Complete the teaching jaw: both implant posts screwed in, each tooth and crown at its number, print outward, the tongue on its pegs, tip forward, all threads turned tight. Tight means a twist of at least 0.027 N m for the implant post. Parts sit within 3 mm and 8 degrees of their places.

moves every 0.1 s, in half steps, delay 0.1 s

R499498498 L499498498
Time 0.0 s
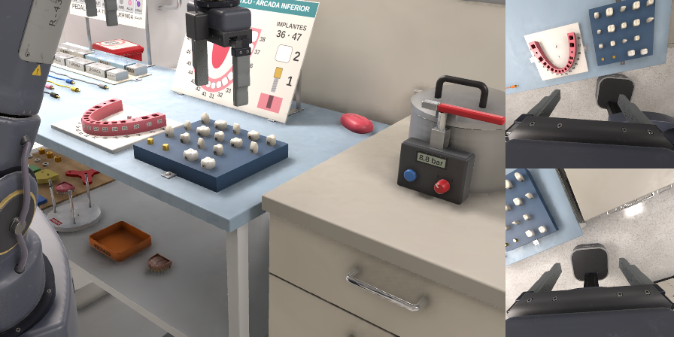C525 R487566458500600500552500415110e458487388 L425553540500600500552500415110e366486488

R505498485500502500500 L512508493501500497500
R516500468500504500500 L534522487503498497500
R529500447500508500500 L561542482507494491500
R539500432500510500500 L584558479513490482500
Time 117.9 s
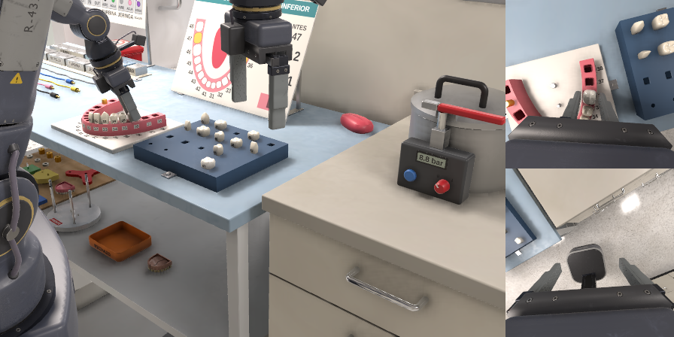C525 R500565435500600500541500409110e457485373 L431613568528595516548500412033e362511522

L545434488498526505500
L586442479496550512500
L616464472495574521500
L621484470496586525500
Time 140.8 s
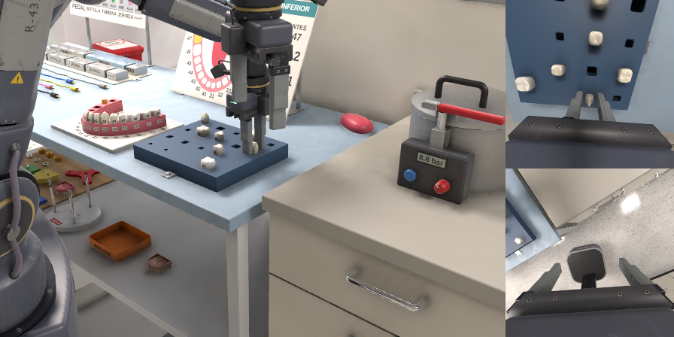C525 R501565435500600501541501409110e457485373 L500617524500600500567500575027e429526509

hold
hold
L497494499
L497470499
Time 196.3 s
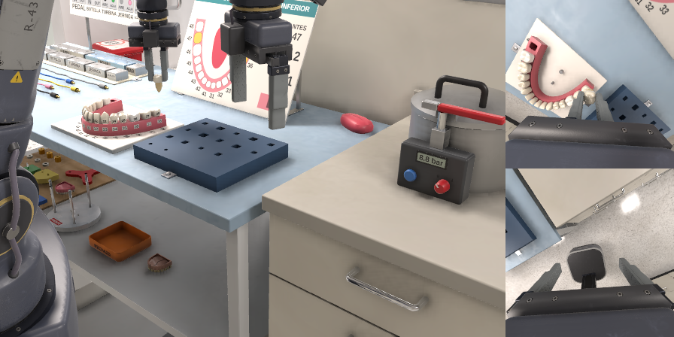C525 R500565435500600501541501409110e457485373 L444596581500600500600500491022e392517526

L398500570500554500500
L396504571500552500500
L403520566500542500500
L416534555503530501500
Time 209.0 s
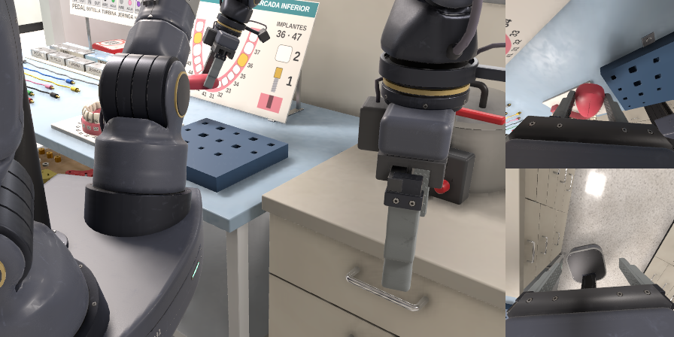C525 R531565351500600500464500407110e456485338 L469598583459591490524500403055e473511521

L376498510500450500500
L374498511501450502500
L376506510501452502500
L382518510500456500500
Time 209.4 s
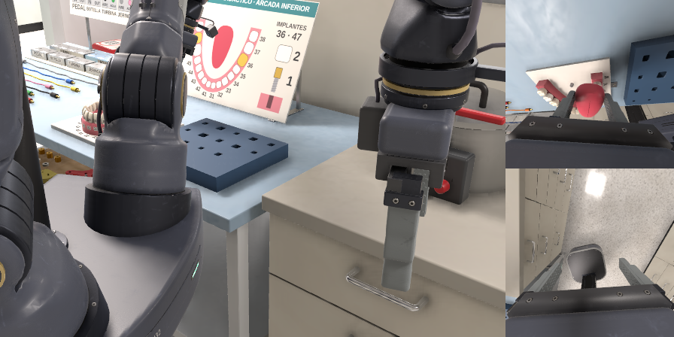C525 R531565351500600500464500407110e456485338 L446598585464591478553500416055e463515525

L400544507500466500500
L421568506500476500500
L455572504
L479556501501496502500
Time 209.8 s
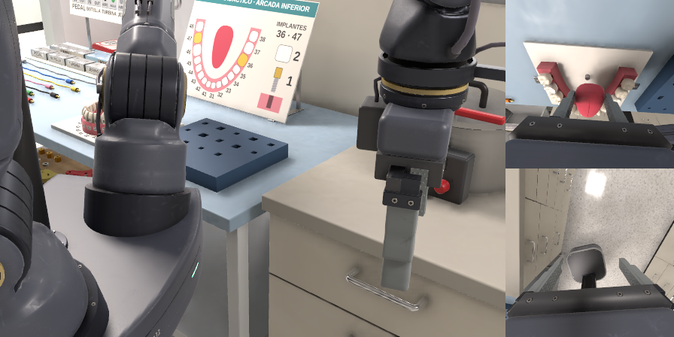C525 R531565351500600500464501407110e456485338 L425607587471591469573500432055e453527532

L496528500
L499508498
hold
hold
hold
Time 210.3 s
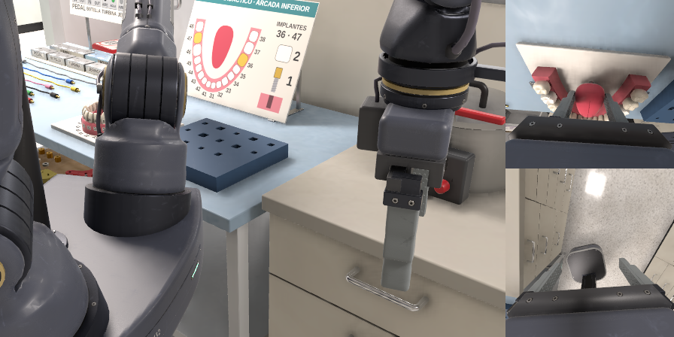C525 R531565351500600500464500407110e456485338 L423614587471590469574501433055e452531534

hold
L502500499
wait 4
L499502496501500497500
L499506496
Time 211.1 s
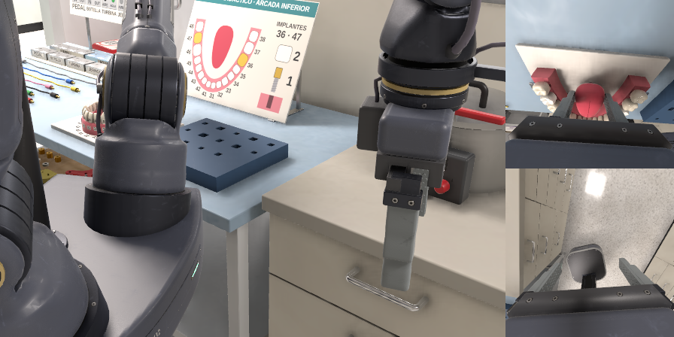C525 R531565351500600500464500407110e456485338 L423615587471590469574501433055e452531534

L499508496501498497500
L499510496
L497510497
L497510499
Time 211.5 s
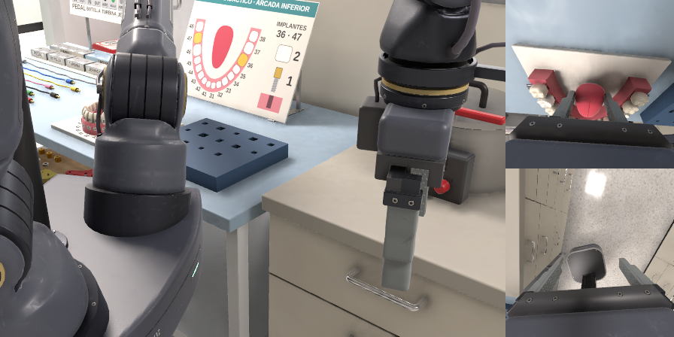C525 R531565351500600500464500407110e456485338 L423617587473591469575500434055e451532534

L500510500
L499510498
L499510498
L499508498
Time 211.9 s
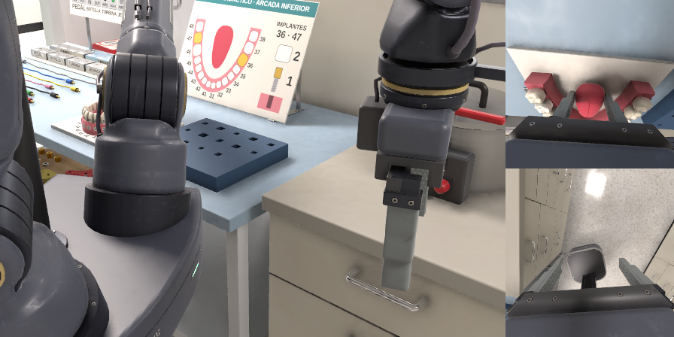C525 R531565351500600500464500407110e456485338 L423619587473591469575500434055e451533535

L499506498
hold
hold
hold
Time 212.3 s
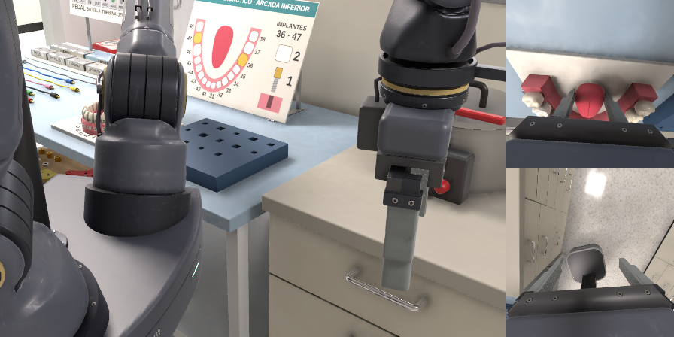C525 R531565351500600500464500407110e456485338 L423621587473591469575500434055e451534535

hold
L499500498502500499514
hold
hold
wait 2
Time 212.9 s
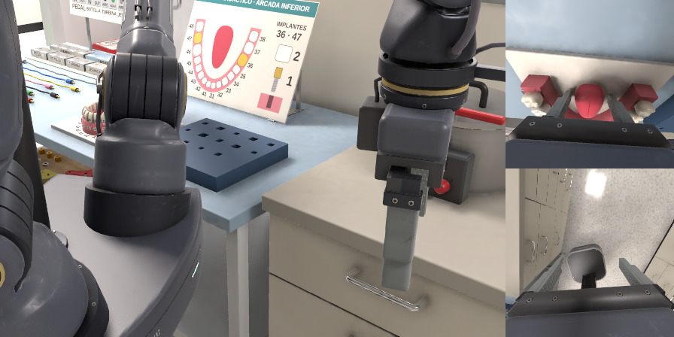C525 R531565351500600500464500407110e456485338 L423621586473591469575500434069e451534535

hold
L499488498
L499464498
L500434500503500497500
L500408500515500488500
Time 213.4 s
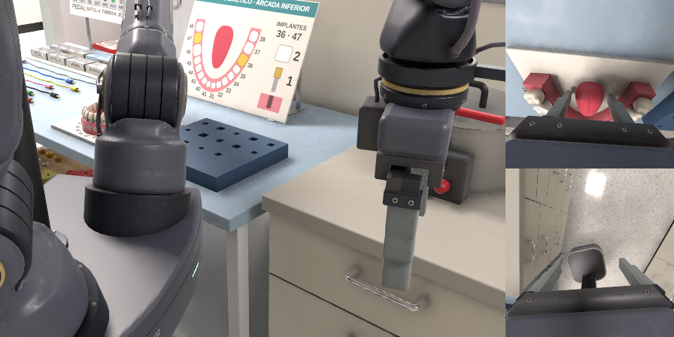C525 R531565351500600500464500407110e456485338 L423618586473591470575500434069e451532534

L499398498525500476500
L493404492537500467500e490396433
L490418489538500465500e501410434
L486440486529500474500e507440450
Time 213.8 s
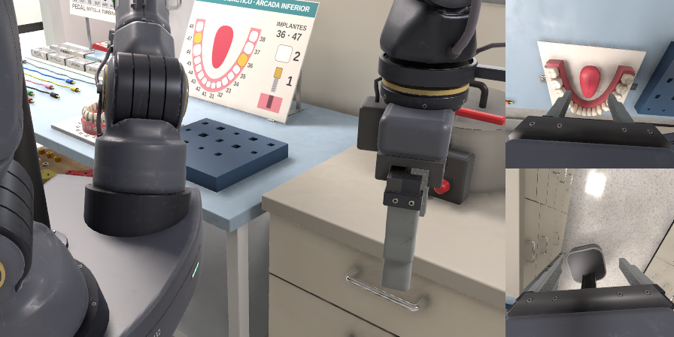C525 R531565351500600500464500407110e456485338 L423602587484597481575500434069e449514524

L490458489518500485500e505464468
L493480494508500493500e503484486
L497492497
hold
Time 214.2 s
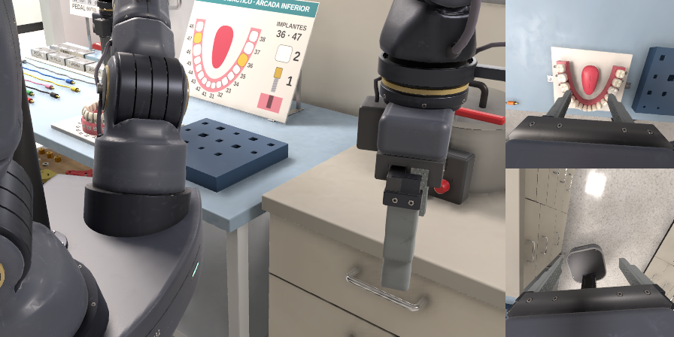C525 R531565351500600500464500407110e456485338 L421590584499600500575501433069e451505517

hold
hold
hold
hold
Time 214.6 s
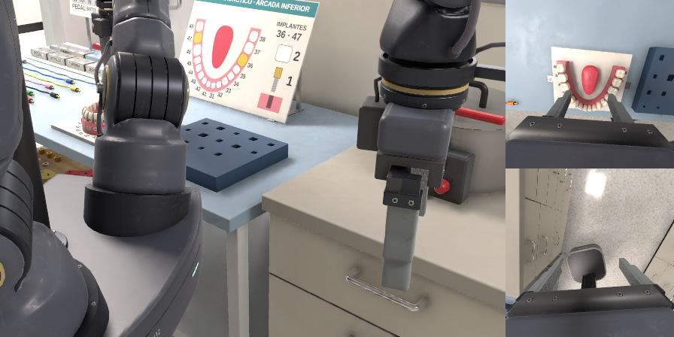C525 R531565351500600500464500407110e456485338 L421590584500600500575500434069e451505517

hold
hold
hold
hold
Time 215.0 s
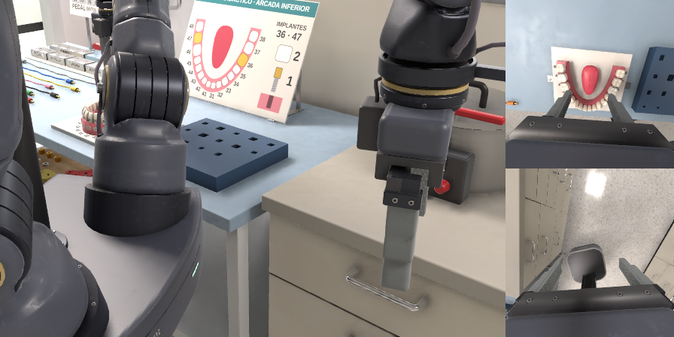C525 R531565351500600500464500407110e456485338 L421590584500600500575500434069e451505517

done
